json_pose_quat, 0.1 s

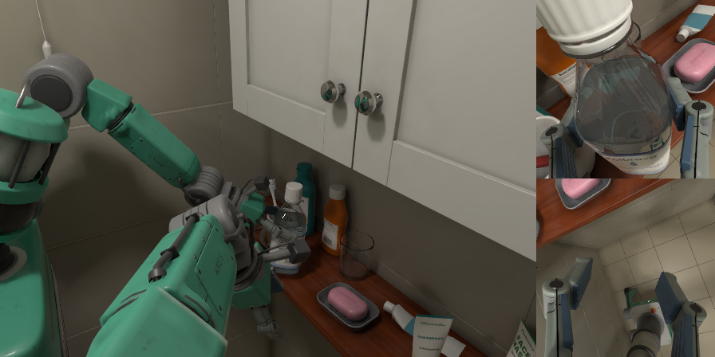R 413 -214 1308, 49 10 -87, -47 -81 -36, 62. L 597 27 1262, 76 -44 -47, -50 -87 0, 69. Camera 171 -621 1764, 44 78 -44, 87 -49 0
{"right": {"position": [0.413, -0.214, 1.308], "rotation": [0.124, -0.924, 0.284, -0.225], "gripper": 0.062}, "left": {"position": [0.597, 0.027, 1.262], "rotation": [0.133, 0.828, -0.223, 0.497], "gripper": 0.069}}

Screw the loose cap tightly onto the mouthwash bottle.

{"right": {"position": [0.412, -0.214, 1.308]}, "left": {"position": [0.633, 0.017, 1.258], "rotation": [0.123, 0.832, -0.204, 0.502], "gripper": 0.067}}
